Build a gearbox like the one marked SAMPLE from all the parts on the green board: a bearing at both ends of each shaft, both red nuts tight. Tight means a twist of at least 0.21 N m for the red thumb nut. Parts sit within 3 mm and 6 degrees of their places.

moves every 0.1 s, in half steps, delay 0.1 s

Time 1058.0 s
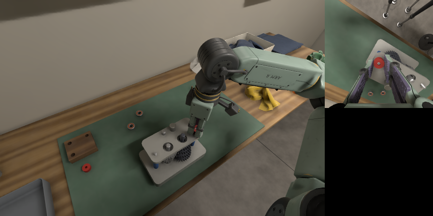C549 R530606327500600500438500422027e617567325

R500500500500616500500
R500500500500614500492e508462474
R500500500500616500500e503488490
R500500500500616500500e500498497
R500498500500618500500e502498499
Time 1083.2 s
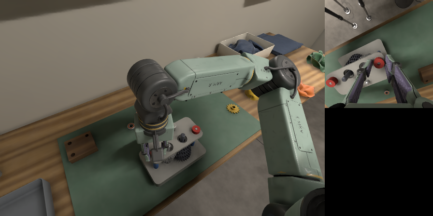C549 R497606306500600500405500468034e577567340

R500500500500382500500e500500500
R500500500500382500500e502498499
R500500500500386500500e498502501
R499498498500386500500
R500500500500406500500
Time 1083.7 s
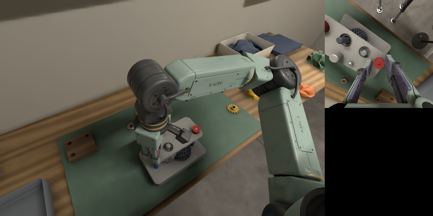C549 R497606306500600500480500402034e576569341

R500502500500430500500
R500500500500460500500
hold
hold
hold
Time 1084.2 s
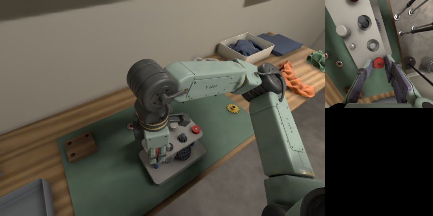C549 R497606306500600500523500403034e574574343

R500500500500516500486e506486495
R500500500500538500500
R500500500500570500500
R500500500500598500500
R500500500500612500500e527438475
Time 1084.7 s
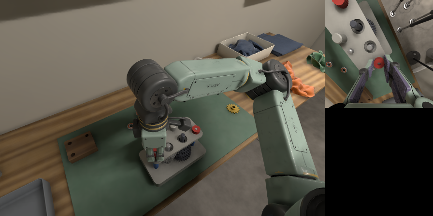C549 R497606306500600500487500401027e577568340

R500500500500616500500
R500500500500618500492e518454477
R500500500500616500500e507480490
R500500500500616500500e502498499
R500500500500618500500e498506504
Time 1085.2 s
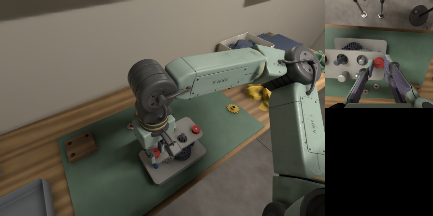C549 R497606306500600500408500461026e581558336

R498500501500616500504e502498499
R498500501500618500500e502494496
R498500501500616500500e498502501
R498500501500618500500e496508505
R500500500500616500500e498502501
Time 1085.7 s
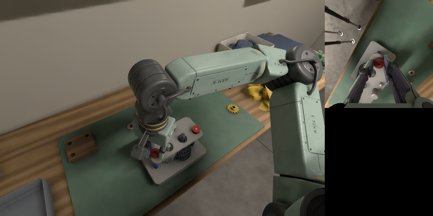C549 R497606305500600500420500560026e581559336

R500500500500614500500e500500500
R501500502500614500500e499498498
R500498503500616500500e499498498
R501498502500618500500e499498498
R501498502500618500500e497506502
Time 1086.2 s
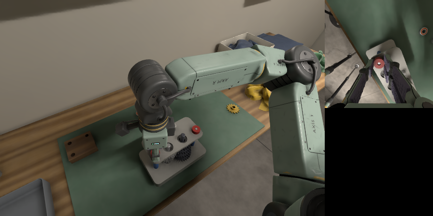C549 R497606305500600500511500599026e581558336

R501498502500618500500e500496497
R501498502500616500500e502494496
R501498502500618500500e500500500
R501498502500616500500e498508504
R501498502500616500500e500496497
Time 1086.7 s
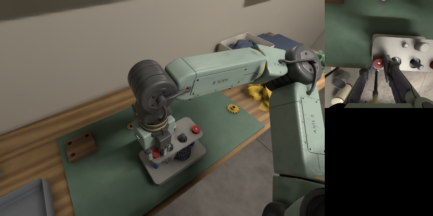C549 R497606305500600500587500549026e581558336

R501498502500618500500e500496497
R501498502500618500500e500500500
R501498502500614500500e500494497
R500498500500594500500
R500498500500568500514
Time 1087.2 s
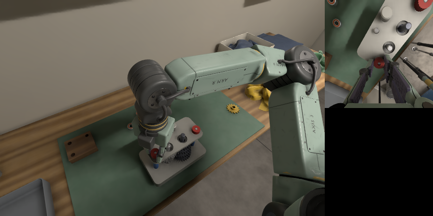C549 R497606306500600500583500444026e581556335

R500500500500524500508
R500500500500478500500e496518511
R500502500500432500500
R500502500500402500500
R502502499500384500500e476562528
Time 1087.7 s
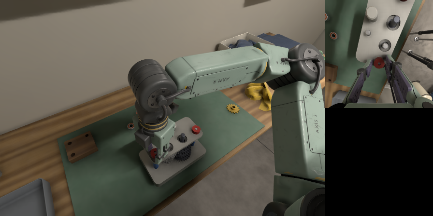C549 R497606306500600500588500453034e580561337

R502500499500384500500e481544519
R500500500500384500500e488526511
R500498500502384499500e494504502
R500500500500382500500e500494497
R500500500500384500500e500500500
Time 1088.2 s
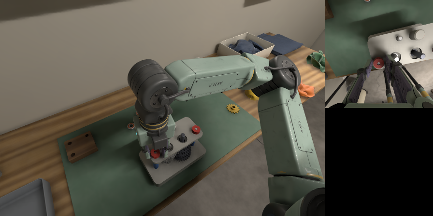C549 R497606306500600500585500552034e577567340

R500500500500384500500e500500500
R500500500500384500500e497506502
R500500500500384500500e498502501
R500500500500384500500e503494498
R500502500500384500500e500500500
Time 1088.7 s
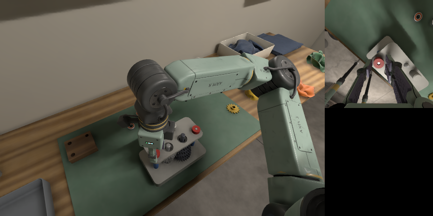C549 R497606306500600500498500600034e577567340

R500500500500386500500e498504501
R500500500500384500500e503494498
R500500500500384500500e502498499
R500500500500386500500e498502501
R500500500500384500500e502496499
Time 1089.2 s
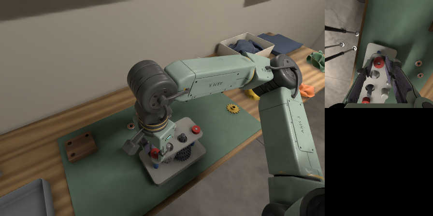C549 R497606305500600500413500549034e577567340

R500500500500384500500e500500500
R500500500500382500500e498504501
R498500501500386500500e498502501
R500500500500384500500e500500500
R500500500500384500500e499498498
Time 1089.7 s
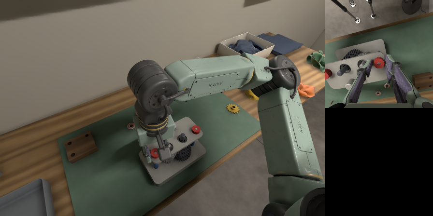C549 R497606306500600500413500450034e577567340

R500500500500384500500e502498499
R500500500500386500500e497506502
R500500500500388500500
R500500500500406500500e490520507
R500500500500432500500e500500500
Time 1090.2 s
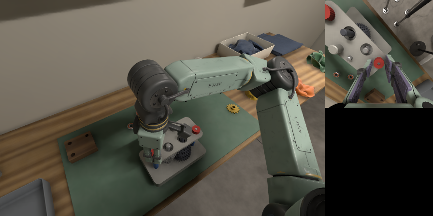C549 R497606306500600500498500400034e576571341

R502498499502462499500
R500500500500484500500
hold
hold
R502498499500518500486e505484494
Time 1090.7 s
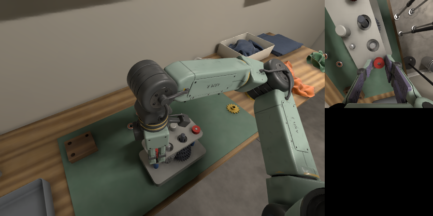C549 R497606306500600500522500403034e576571341

R500500500500538500500
R500500500500570500500
R500500500500598500500e521446477
R500500500500614500500
R500500500500616500500e511468484
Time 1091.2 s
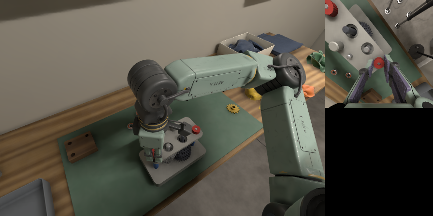C549 R497606306500600500467500406027e580560337

R500500500500616500492e504492495
R500500500500618500500e499498498
R500498500500616500500e499498498
R500498500500616500500e497506502
R500498500500616500500e499498498
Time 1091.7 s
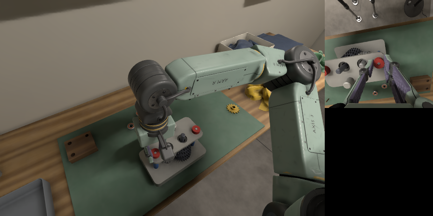C549 R497606306500600500402500482026e581559336

R500498500500616500500e500494497
R500498500500616500500e498500501
R500498500500618500500e496508505
R500498500500618500500e500496497
R500498500500616500500e500496497
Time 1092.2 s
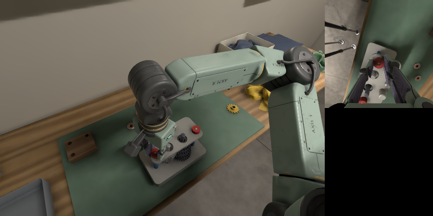C549 R497606305500600500435500576026e581559336

R500498500500614500500e498502501
R500498500500616500500e498502501
R500498500500616500500e500498500
R501498502500616500500e502498499
R501498502500616500500e502496499
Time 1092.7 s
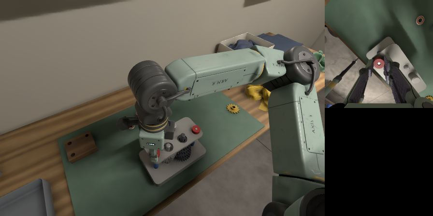C549 R497606305500600500533500595026e581559336

R501498502500616500500e502498499
R500498500500618500500e500504503
R500498500500616500500e502498499
R501498502500616500500e503496498
R501498502500616500500e501504502
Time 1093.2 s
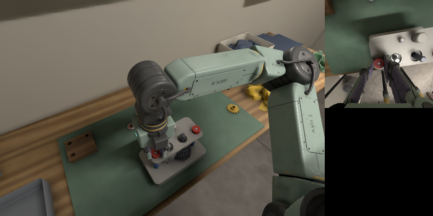C549 R497606305500600500598500520026e581558336

R501498502500618500500e503496498
R500498500500614500500e502492496
R500498500500594500500e506484491
R500498500500568500514
R500498500500524500508
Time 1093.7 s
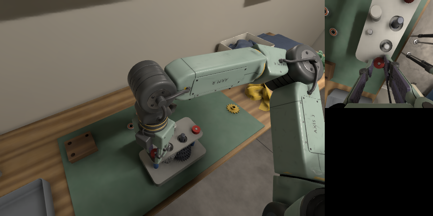C549 R497606306500600500574500433026e582556335

R500500500500480500500
R500502500500434500500
R500502500500402500500e480558530
R500500500500386500500
R500500500500386500500e483540517
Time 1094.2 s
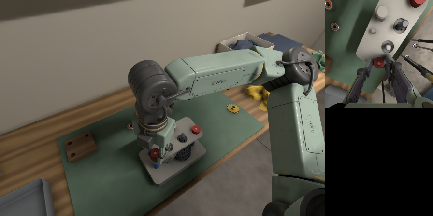C549 R497606306500600500596500471034e578565339

R500500500500386500500e490524510
R502500499500384500500e497506502
R500500500500384500500e503494498
R500500500500382500500e500498500
R500500500500384500500e500498500
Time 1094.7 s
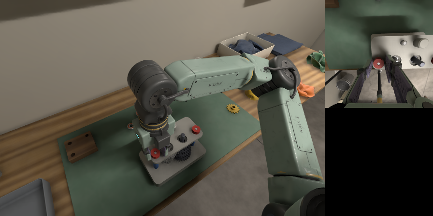C549 R497606306500600500574500567034e577567340

R500500500500384500500e503494498
R500500500501384502500e499500498
R499500498500386500500e500500500
R500500500500386500500e497506502
R500500500500384500500e498504501
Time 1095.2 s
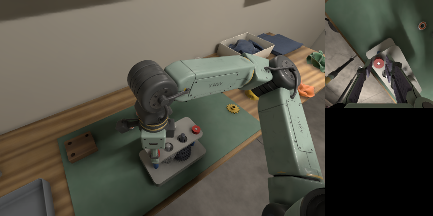C549 R497606306500600500490500600034e577567340

R500500500500382500500e503494498
R500500500500382500500e502496499
R500500500500386500500e501502502
R500500500500384500500e502496499
R500500500500384500500e500500500
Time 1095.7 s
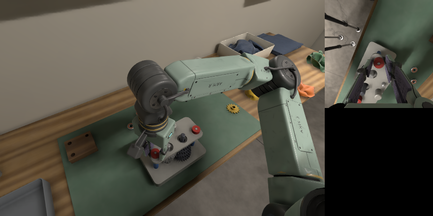C549 R497606306500600500405500532034e577567340

R500500500500386500500e498502501
R500500500500384500500e498502501
R500500500500384500500e500500500
R500500500500386500500e502498499
R500500500500382500500e502498499
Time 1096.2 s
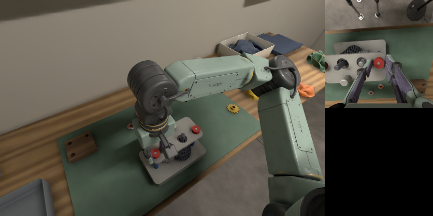C549 R497606305500600500424500435034e577567340

R500500500500384500500e497506502
R500500500500388500500e489522508
R500500500500406500500e495510504
R500500500500430500500e497502500
R500500500500460500500
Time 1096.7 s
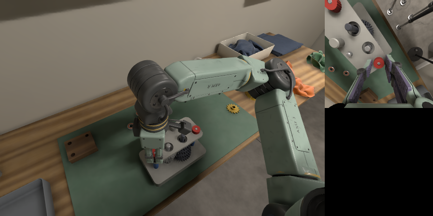C549 R497606306500600500507500400034e576569341

hold
hold
hold
R500500500500516500486
R500500500500536500500
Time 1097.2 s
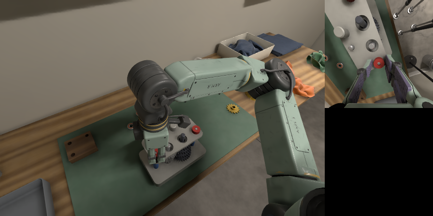C549 R497606306500600500518500402034e576570341

R500500500500570500500
R501500502502598499500e522442476
R502500499500612500500e521444475
R502500499500618500500e513466483
R500500500500614500492e504490495
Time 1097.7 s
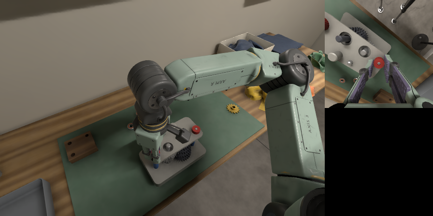C549 R497606306500600500445500416026e581559337

R500498500500616500500e500496497
R500498500500618500500e500498500
R500498500500618500500e495506504
R500498500500614500500e500498500
R500498500500616500500e500494497
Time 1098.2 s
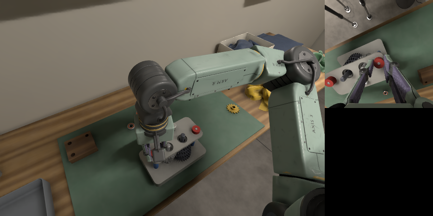C549 R497606306500600500400500505026e581559336

R500498500500616500500e500500500
R500498500500618500500e495508504
R500498500500618500500e500496497
R500498500500618500500e500496497
R498498501500616500500e498502501
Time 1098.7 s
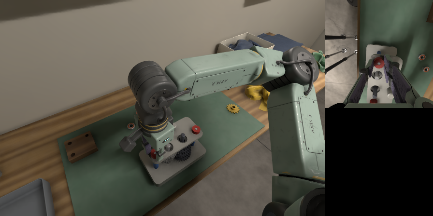C549 R497607305500600500454500589026e581559336

R498498501500614500500e502494499
R498498501500616500500e502494499
R498498501500616500500e498502501
R498498501500616500500e501504502
R500498503501616502500e502500499
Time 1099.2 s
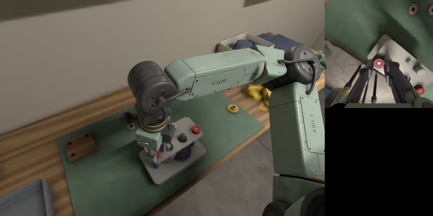C549 R497607305500600500545500589026e581559336

R501498502501616502500e500506503
R501498502500616500500e502498499
R501498502500616500500e502494496
R501498502500616500500e500502500
R501498502500616500500e502488493
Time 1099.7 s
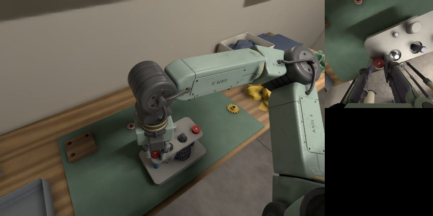C549 R497607305500600500600500507026e581558336

R501498502500612500500e502488493
R501498502502594499500e502486493
R501498502502568499514
R501498502502522499508
R502500499500478500500
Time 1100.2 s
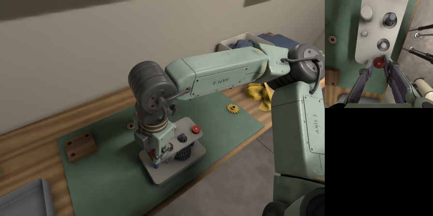C549 R497606306500600500567500426030e582555334

R499502498500434500500
R500502500500402500500e479558528
R500500500500388500500
R500500500500384500500e481544519
R500500500502384499500e492514506
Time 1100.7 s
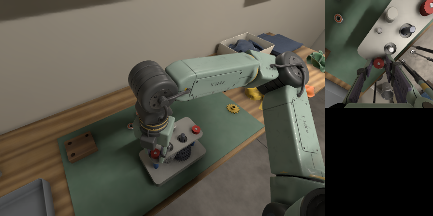C549 R497607306499600500599501489034e578567340

R500500500502384499500e497498500
R500500500500382500500e502496499
R500500500500386500500e497506502
R500500500500386500500e498504501
R499500498500384500500e500494497
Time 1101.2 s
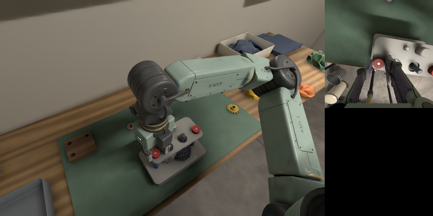C549 R497607306500600500559500580034e577568340

R500500500500386500500e500500500
R500500500500384500500e500500500
R500500500500382500500e503494498
R500500500500382500500e500500500
R500500500500384500500e500500500
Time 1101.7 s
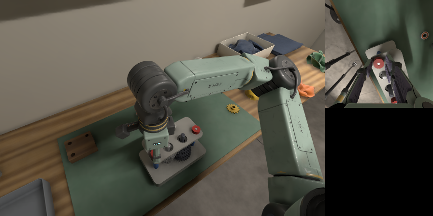C549 R497607306500600500461500592034e577567340

R500500500500382500500e497508502
R500500500500384500500e498504501
R500500500500386500500e500494497
R501500502500382500500e502496499
R500500500500384500500e500500500
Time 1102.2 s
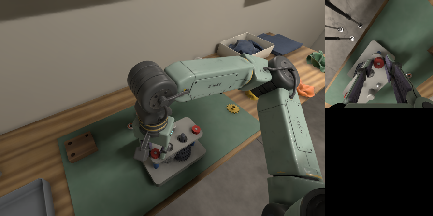C549 R497607306500600500401500513034e577567340

R500500500500382500500e502496499
R500500500500384500500e500500500
R500500500500382500500e498502501
R500500500500384500500e498504501
R500500500500386500500e495510504
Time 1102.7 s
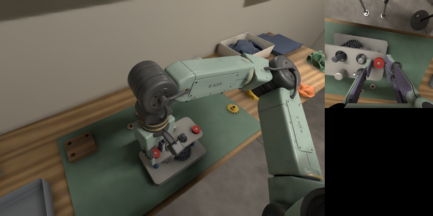C549 R497607306500600500439500420034e577568340

R500500500500388500500e495510504
R500500500500406500500e498502501
R500500500500430500500
R500500500500460500500
hold
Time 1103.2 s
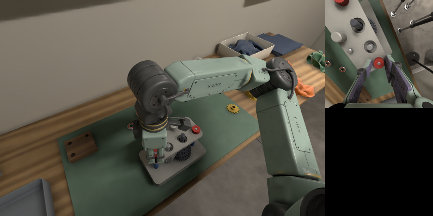C549 R497606306500600500517500401034e576571341

hold
hold
R500500500502516499482
R500500500500536500500
R500500500500566500500e519462486
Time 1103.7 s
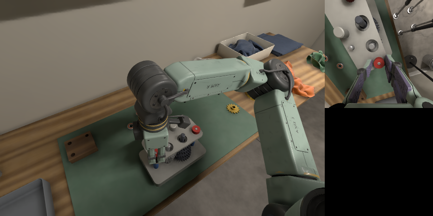C549 R497607306500600500512500401033e576569341

R500500500500592500500
R502500499500604500500
R502500499500608500500e516462481
R502500499500606500500e506482491
R500500500500608500500e502498499
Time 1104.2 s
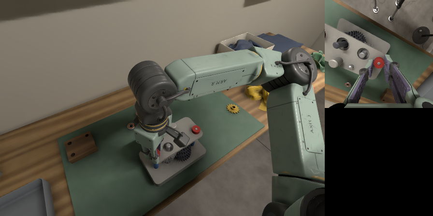C549 R497607306500600500434500425026e581559336

R500500500500606500500e498502501
R500500500500608500500e500496497
R500500500500606500500e500500500
R500500500500608500500e498508504
R500500500500606500500e498500501
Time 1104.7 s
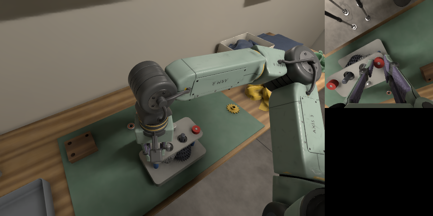C549 R497607306500600500401500511026e581559337

R500500500500608500500e498500501
R500500500500608500500e500496497
R500500500500608500500e500498497
R500500500500606500500e499498498
R498500501500608500500e498502501
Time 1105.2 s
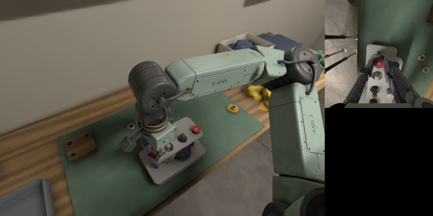C549 R497607305500600500452500588026e581559336

R498500501500610500500e500504503
R498500501500608500500e497504502
R498500501500608500500e503494498
R498498501500608500500e502498499
R498498501500606500500e498508504
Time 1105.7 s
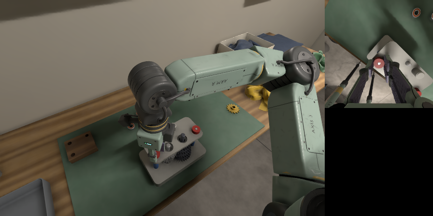C549 R497607305500600500545500589026e581559336

R500498503500606500500e500500500
R500498503500606500500e500500500
R501498502500606500500e503494498
R501498502500592500500e500504503
R501498502500570500500e500500500
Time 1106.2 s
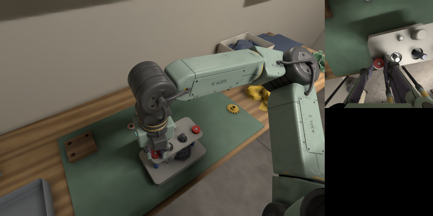C549 R497607305500600500599500516026e581559337

R501498502500538500500
hold
hold
R501498502502512499500
R501498502502522499500
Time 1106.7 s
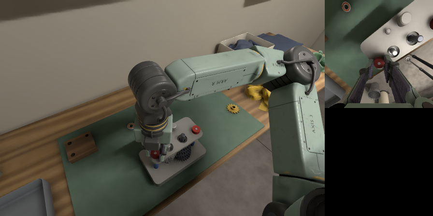C549 R497607305500600499600500492026e581558336

R501498502500518500500
R501498502500508500500
hold
hold
R501498502502512499500e498512507
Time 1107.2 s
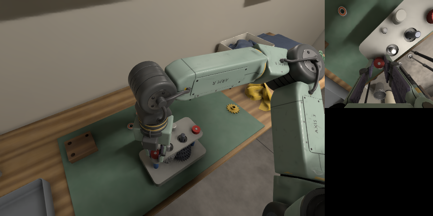C549 R497607305500600500598500482026e581557335

R501498502502522499500e494522512
R501498502500518500500
hold
hold
R500498500500514500500
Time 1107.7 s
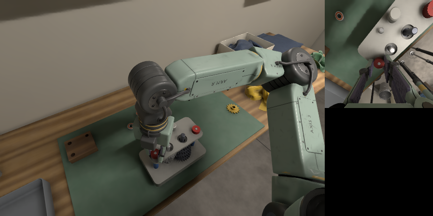C549 R497607306500600500596500472026e580560337

R500498500500524500500
R500498500500520500500
hold
hold
R500498500500502500515
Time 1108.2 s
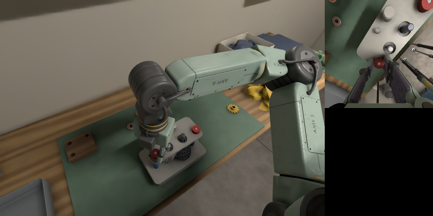C549 R497607306500600500593500462026e581558336

R500498500500502500509
hold
hold
hold
R500492500
